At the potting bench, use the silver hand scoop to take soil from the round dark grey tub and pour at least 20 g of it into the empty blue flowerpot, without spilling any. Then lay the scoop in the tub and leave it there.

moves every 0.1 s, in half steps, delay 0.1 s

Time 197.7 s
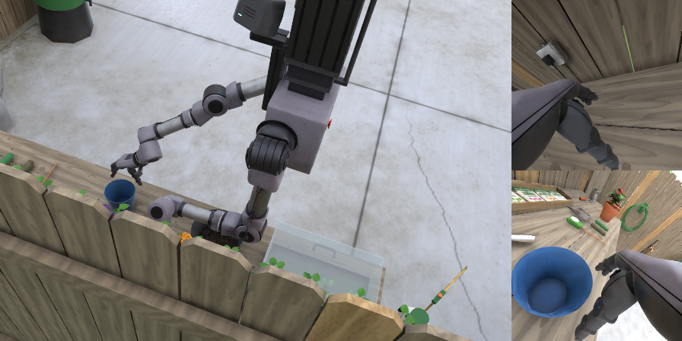C550 R411873534496600498405497531096t515488623i526605624m505606625r484606622l460602603e496774554 L454873439489599498478500598096t515512623i526395624m505394625r484394622l460398603e534821454

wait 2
Rr501490501l500498501
Rr504458494l505476507
Rr505437467l511447495
Rr503450447l512441467
Rr501480458l507463454
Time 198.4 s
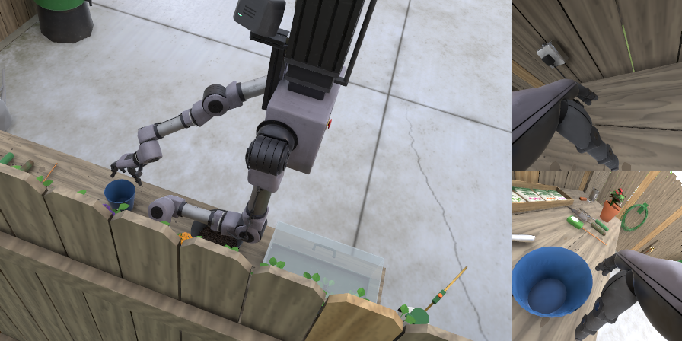C550 R411873534496600498405497531096t515488623i526605624m505606625r488561613l466573609e496774554 L454873439489599498478500598096t515512623i526395624m505394625r484394622l460398603e534821454

Rr500498478l501491467
Rr500500492l499502486
Rr500500496l500501494
R498502505499502503500
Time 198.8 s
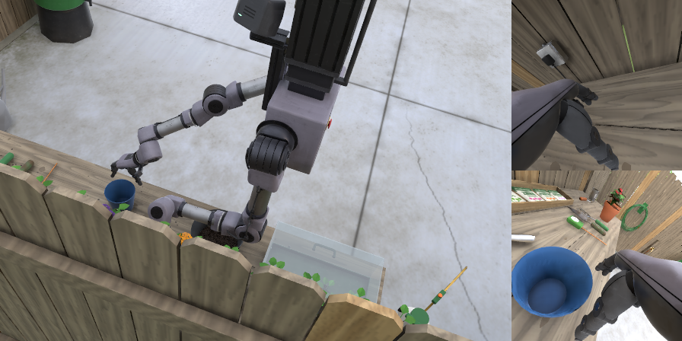C550 R411873534496600498405497531096t515488623i526605624m505606625r489540568l473538563e496774554 L454873439489599498478500598096t515512623i526395624m505394625r484394622l460398603e534821454

R495502513500506504500
R491506531497512508500l500500499
R483508548495518513500
R480510565494522520500t500503501i500497501m500496500
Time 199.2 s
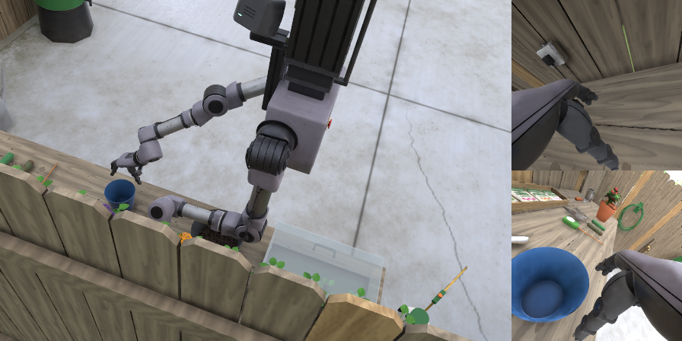C550 R410873537493600497407494535096t515488623i526605624m505606625r489540566l473538560e497775555 L454872439489599498478500598096t515512623i526395624m505394625r484394622l460398603e534821454

R481510571492524524500t500507501i499493501m500493500
R480506574491524527500t500510501i499490501m500490500
R483506579491524527500t500511500i499490500m500490500
R485504576489522528500t500510500i499491500m500489500
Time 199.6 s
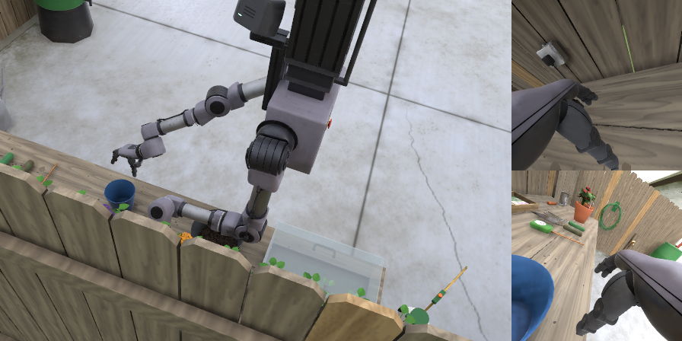C550 R405875552476597494416482552088t515495624i525598626m505599625r489540566l473538560e499779559 L454873439489599498478500598096t515512623i526395624m505394625r484394622l460398603e534821454

R487500579487520528500t500510500i499490500m500489500
R490498580487518528500t500510500i499490500m500489500
R492496584485516529500t500511500i499490500m500489500
R501498589485510529500t500505500i499495500m500497500e558570532
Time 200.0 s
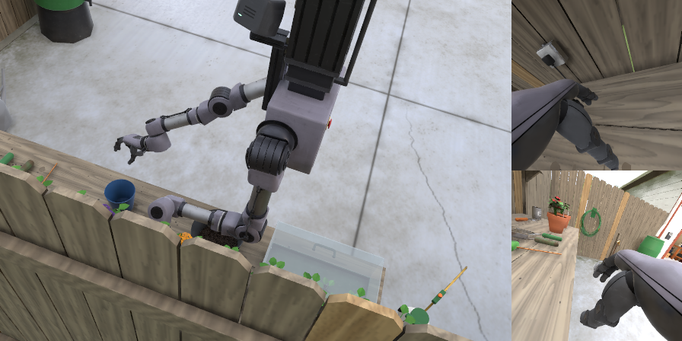C550 R401874569455589491430472565062t515508624i524585626m505585625r489540566l473538560e502785564 L454872439489599498478500598096t515512623i526395624m505394625r484394622l460398603e534821454

R510496595487504528500t500509499i500497499m500496499r500500499l500500499e565572538
R523494598491496527500t499500500i500498500m500498500r500500499l500499500
R531488592499484525500t500502500i500496500m500495500r500499500l500500501e564550560
R533488573503478521500t500505500m500498500r500499500l500500501e556538551
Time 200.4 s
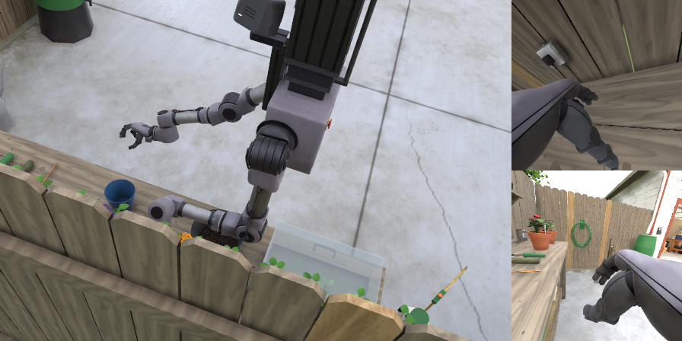C550 R403873588438577484438465570047t515517624i523579625m505578625r489540566l473537559e514797573 L454873439489599498478500598096t515512623i526395624m505394625r484394622l460398603e534821454

R527490542502482514500t501520497i499491499m500492498r500500498l500501498e538528515
R516488519499488507500t500501500i500499500m500499500r500501500l500500499e527524487
R512486512500492504500
R511488514500494504500l500500501
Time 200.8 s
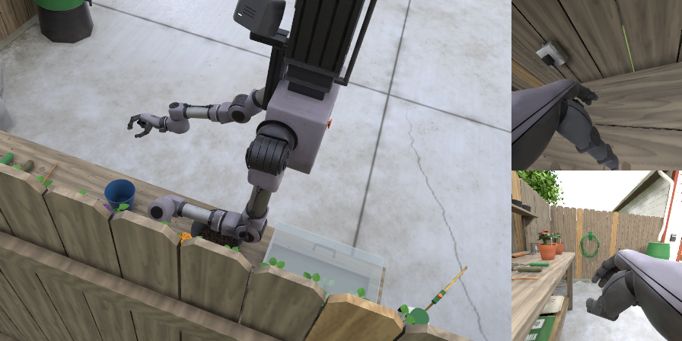C550 R408871599433570476433457561029t515527623i523572625m505572624r489540565l473538558e523804578 L454873439489599498478500598096t515512623i526395624m505394625r484394622l460398603e534821454

R514490515500494504500r500500501
R513492514500492504500
R519490515497490504500
R533486526487486502500
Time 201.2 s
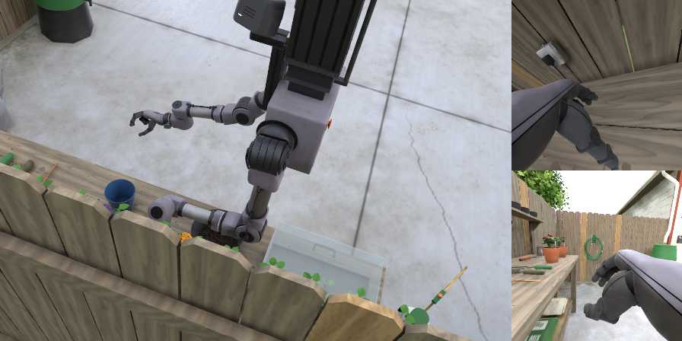C550 R411869602432569473431455557041t515518624i523575626m505575625r489540566l473538559e527807579 L454873439489599498478500598096t515512623i526395624m505394625r484394622l460398603e534821454

R548490530475486494500
R552492535472488487500
R549496532473494482500
R550498534473500477500
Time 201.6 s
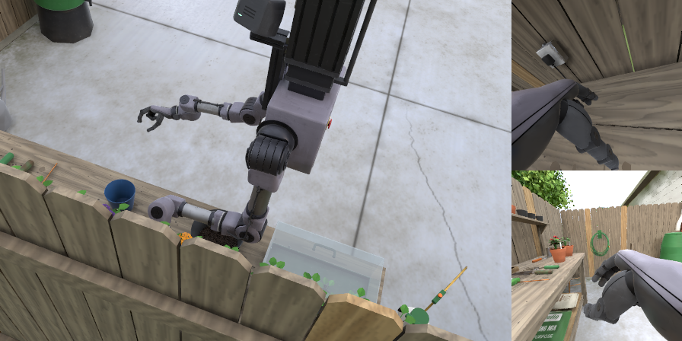C550 R420866607438566457425466556042t515518624i523575626m505575625r489540566l473538559e535810583 L454873439489599498478500598096t515512623i526395624m505394625r484394622l460398603e534821454

R550500534474504475500
R548500535476508474500
R547498537480512472500
R544498536482516471500
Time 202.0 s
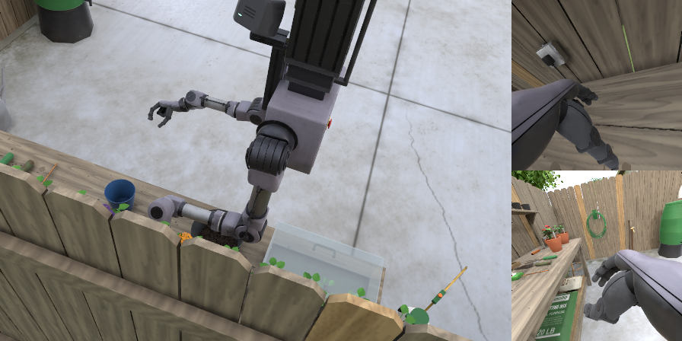C550 R431866614449567446422491562042t515518624i523575626m505575625r489540566l473538559e542813587 L454873439489599498478500598096t515512623i526395624m505394625r484394622l460398603e534821454

R542498537484518472500
R541496538487522473500
R541494538491524476500
R540490541491528478500
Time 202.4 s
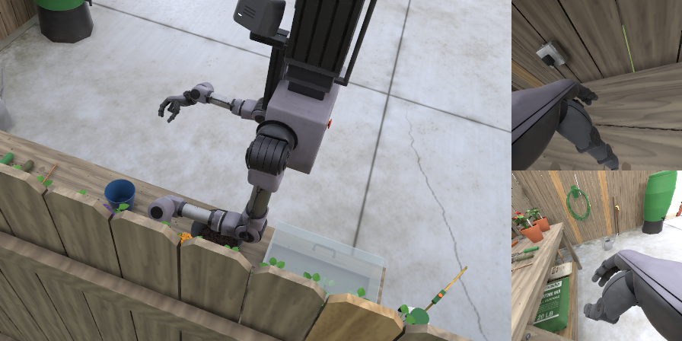C550 R440866622456570444432514572042t515518624i523575626m505575625r489540566l473538559e547814589 L454873439489599498478500598096t515512623i526395624m505394625r484394622l460398603e534821454

R539490539492530479500
R536488538495530480500
R537486540496530482500
R534486539497532484500
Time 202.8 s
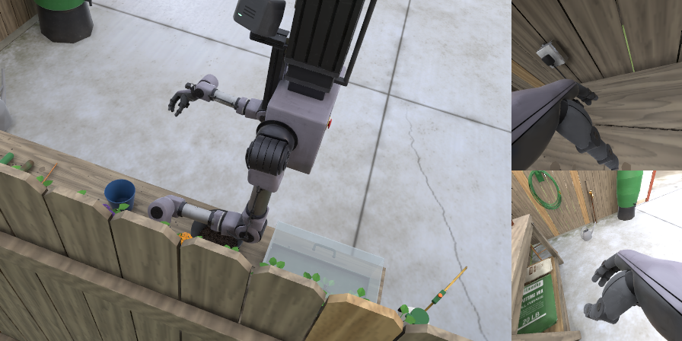C550 R449864631456574450452528583042t515518624i523575626m505575625r489540566l473538559e552815590 L454873439489599498478500598096t515512623i526395624m505394625r484394622l460398603e534821454

R533484537499532485500
R531482536501532488500
R526484530501526493500
R518488520502518495500
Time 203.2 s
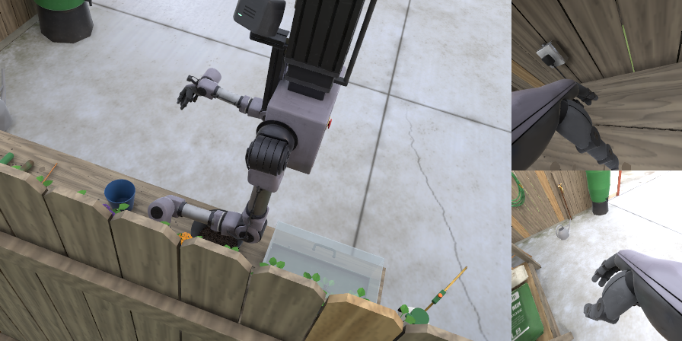C550 R456860639453579460476533592042t515518624i523575626m505575625r489540566l473538559e555815592 L454873439489599498478500598096t515512623i526395624m505394625r484394622l460398603e534821454

R510494511500510496500
hold
R501498502500502500500
R500500500
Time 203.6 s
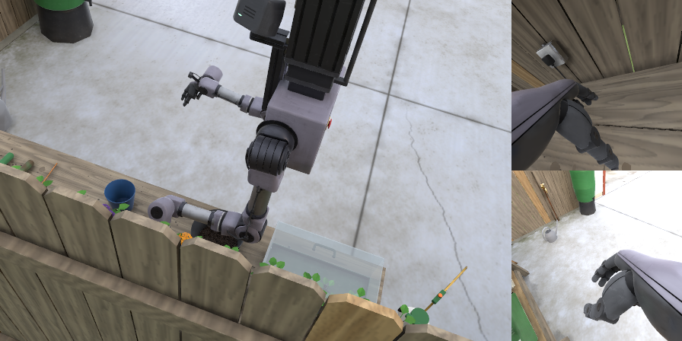C550 R459859643452580464486533593042t515518624i523575626m505575625r489540566l473538559e556815592 L454873439489599498478500598096t515512623i526395624m505394625r484394622l460398603e534821454

hold
B500499500
B502495502
B506489505
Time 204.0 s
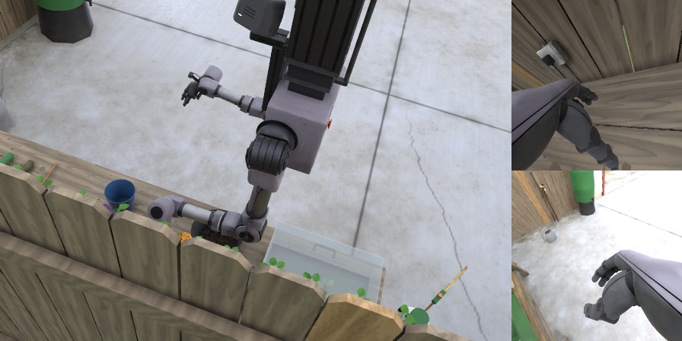C550 R459859643451580465487533593042t515518624i523575626m505575625r489540566l473538559e556815592 L454872439489599498478500598096t515512623i526395624m505394625r484394622l460398603e534821454

B509483509
B512476512
B515470514
B519465516
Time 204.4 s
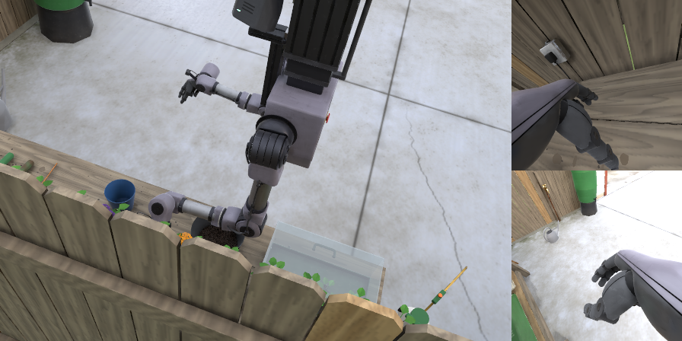C550 R455859648452580464484533593042t515518624i523575626m505575625r489540566l473538559e553815599 L455872444489599497476500597096t515512623i526395624m505394625r484394622l460398603e535821461

B522459520
B524455522
B526450524
B528446526
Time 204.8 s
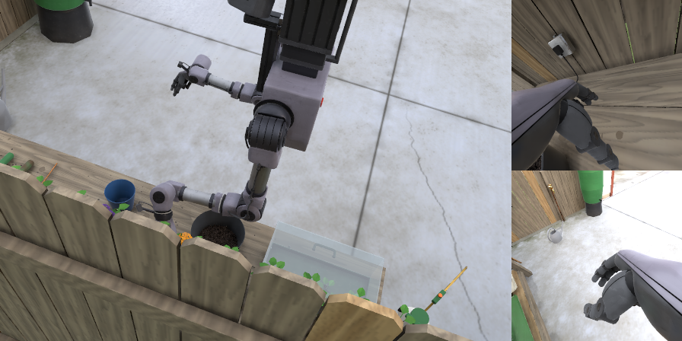C550 R444859660454580461479533592042t515518624i523575626m505575625r489540566l473538559e544815617 L455872457489599497470500595096t515512623i526395624m505394625r484394622l460398603e534821478

B530443528
B532441528
B534438530
B534436531
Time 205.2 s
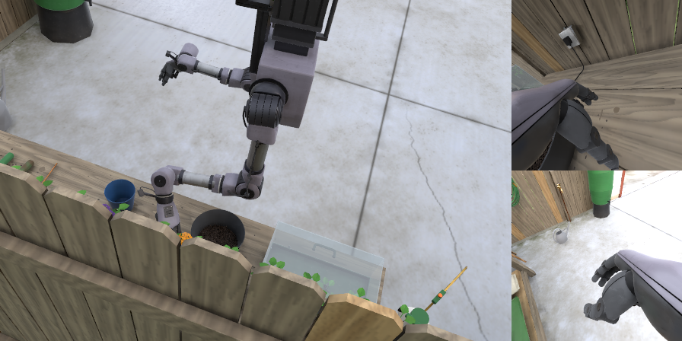C550 R427859677458580457472533590042t515518624i523575626m505575625r489540566l473538559e531815642 L455872475490599496463500593096t515512623i526395624m505394625r484394622l460398603e532821503

B535435532
B535435532
B535436531
B533437530
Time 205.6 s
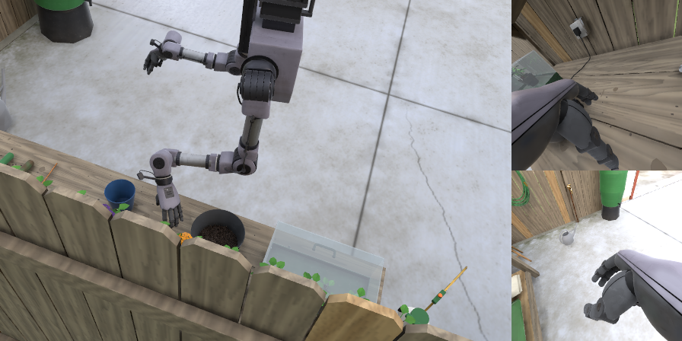C550 R406859694462580454463533587042t515518624i523575626m505575625r489540566l473538559e512815670 L453873496490599495454500589096t515512623i526395624m505394625r484394622l460398603e527821531

B533439530
B532440529
B530443527
B528447526
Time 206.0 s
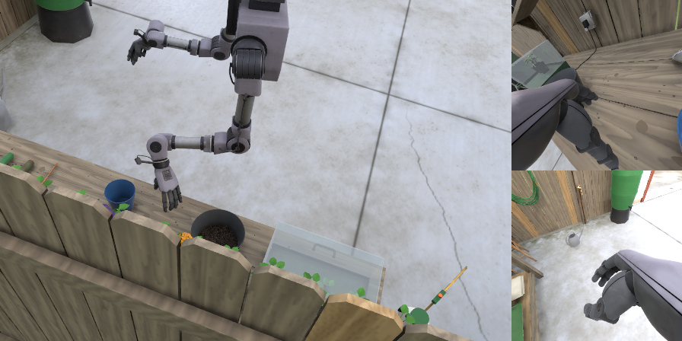C550 R385859709466580451456533583042t515518624i523575626m505575625r489540566l473538559e493815694 L449873515491599494446500584096t515512623i526395624m505394625r484394622l460398603e520821557

B525453523
B523457521
B520461519
B517466516
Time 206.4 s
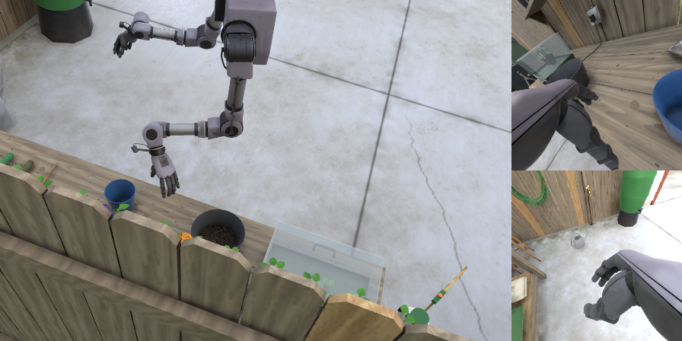C550 R366859719470580448450533580042t515518624i523575626m505575625r489540566l473538559e476815712 L444873531491599494440500580096t515512623i526395624m505394625r484394622l460398603e512821577

B514472513
B512478511
B508484508
B505491504
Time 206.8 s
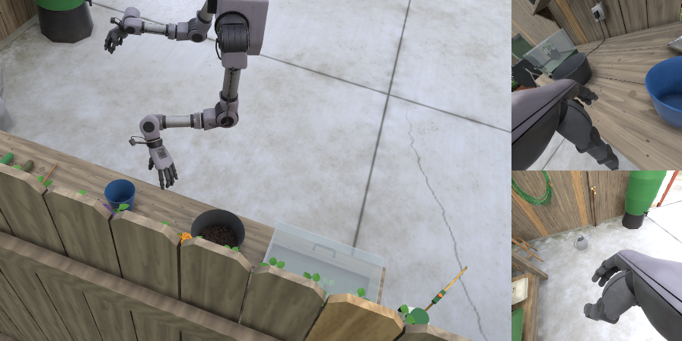C550 R355858725472580447447533578042t515518624i523575626m505575625r489540566l473538559e465815722 L441873540491599493437500578096t515512623i526395624m505394625r484394622l460398603e507821589

B502497502
B501500505
B502500511
B504499519
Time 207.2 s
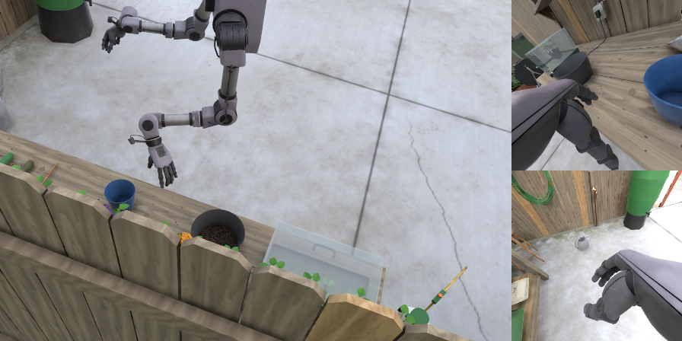C550 R353859725473580446446533577042t515518624i523575626m505575625r489540566l473538559e462815723 L441873541492599493436500577096t515512623i526395624m505394625r484394622l460398603e506821591

B505498526
B507497534
B508497541
B510498547
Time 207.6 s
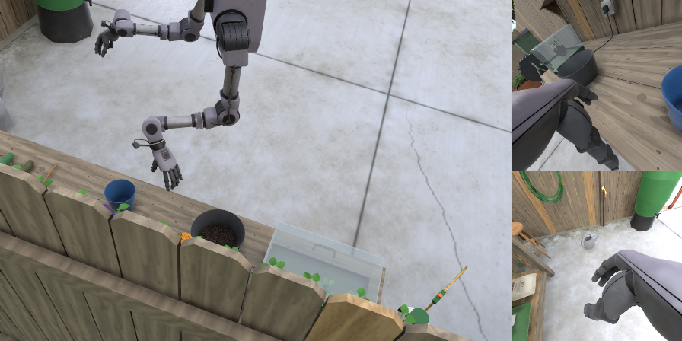C550 R346859713477580445440533573042t515518624i523575626m505575625r489540566l473538559e455815720 L448873537492599492431500572096t515512623i526395624m505394625r484394622l460398603e508821591

B511498552
B512497558
B513497564
B514497568
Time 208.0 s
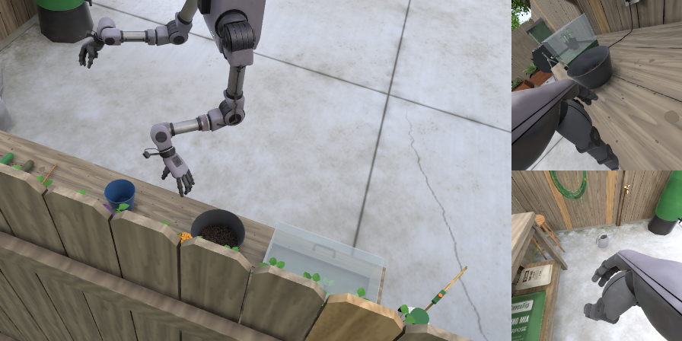C550 R334859687486580442429533563042t515518624i523575626m505575625r489540566l473538559e440815711 L462873529493599491420500560096t515512623i526395624m505394625r484394622l460398603e513821592

B515497573
B515496577
B516496578
B517496581
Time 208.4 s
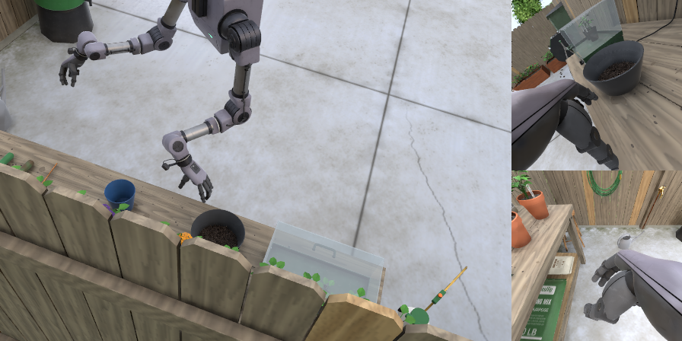C550 R324859650498580440418533546042t515518624i523575626m505575625r489540566l473538559e423815696 L482872522495599490409500542096t515512623i526395624m505394625r484394622l460398603e520821595

B517497584
B517497585
B517496585
B518496587
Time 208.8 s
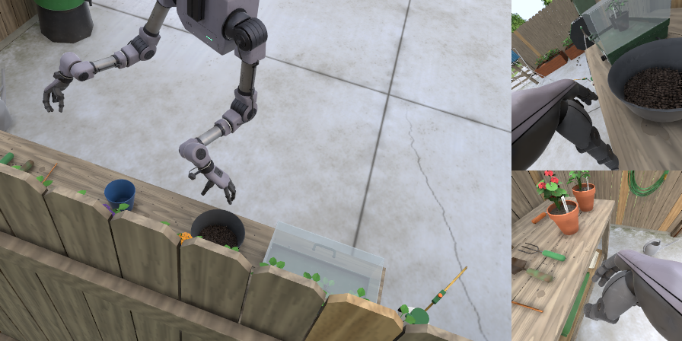C550 R323859605513580442409533525042t515518624i523575626m505575625r489540566l473538559e408815674 L508872520498599489402500519096t515512623i526395624m505394625r484394622l460398603e526821599

B517496583
B517497582
B517497581
B516497578
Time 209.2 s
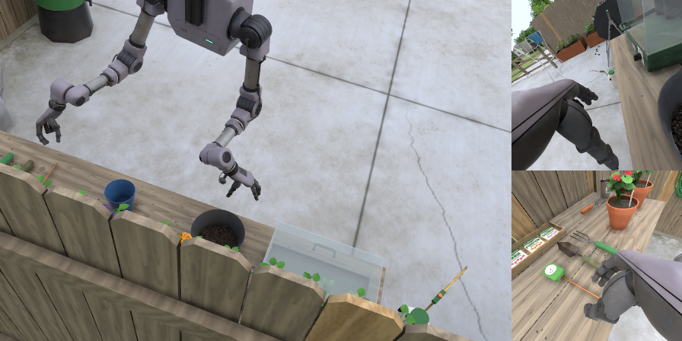C550 R333859560527580447406533501042t515518624i523575626m505575625r489540566l473538559e398815648 L534873524500599489400500493096t515512623i526395624m505394625r484394622l460398603e531821606

B515496574
B514496570
B514497567
B513497561
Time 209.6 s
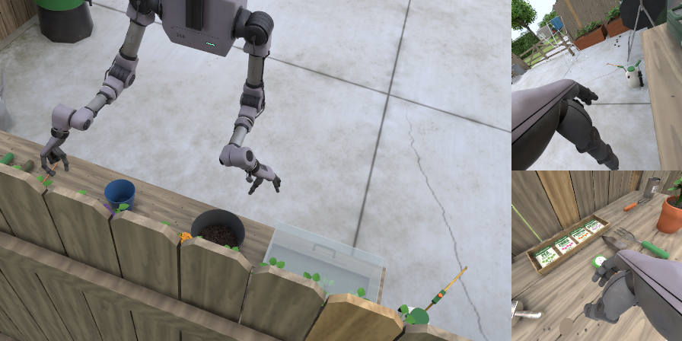C550 R352859523539580454408533480042t515518624i523575626m505575625r489540566l473538559e395815623 L555873533503599490404500471096t515512623i526395624m505394625r484394622l460398603e534821612

B511497556
B510498549
B509498543
B507498537
